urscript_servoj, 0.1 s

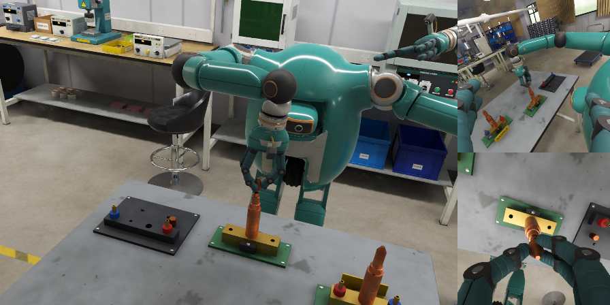R joints 107 34 -69 78 -85 101 -43, 506 -24 197, 3 -7 -100, 35 -93 8, 8, tips 0 -13 145, 12 11 147, -12 13 147. L joints 40 75 90 144 -39 93 -64, 132 241 450, 67 -72 -19, -73 -59 -34, 126, tips 0 75 145, 12 -74 147, -12 -74 147. Torso joints 470. Base. Camera 1267 120 681, -85 -25 -47, -31 95 6
servoj([1.8629, 0.5889, -1.2113, 1.3539, -1.4911, 1.7561, -0.7578]) # right
rq_move(239) # right
set_thumb([0.000, -0.013, 0.145]) # right
set_index([0.012, 0.011, 0.147]) # right
set_middle([-0.012, 0.013, 0.147]) # right
servoj([0.6948, 1.3021, 1.5744, 2.5087, -0.6865, 1.6203, -1.1116]) # left
rq_move(0) # left
set_thumb([0.000, 0.075, 0.145]) # left
set_index([0.012, -0.074, 0.147]) # left
set_middle([-0.012, -0.074, 0.147]) # left
set_torso([0.470])
set_base([0.000, 0.000, 0.0000])

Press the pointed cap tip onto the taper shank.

servoj([1.8609, 0.5903, -1.2107, 1.3570, -1.4926, 1.7531, -0.7576]) # right
rq_move(255) # right
set_thumb([0.000, 0.003, 0.138]) # right
set_index([0.012, -0.001, 0.141]) # right
set_middle([-0.012, 0.001, 0.142]) # right
servoj([0.6949, 1.3012, 1.5743, 2.5087, -0.6866, 1.6205, -1.1118]) # left
